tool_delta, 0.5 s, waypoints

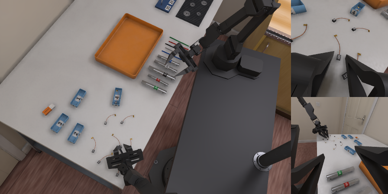R 208 1064 657, -75 23 -62, -65 -38 65, 66. L -6 1198 326, -20 71 68, 96 0 28, 26. Camera 1226, 8 90 43, 100 -8 0

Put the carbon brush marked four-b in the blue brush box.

R500500500500500500500 L492502512501497501500
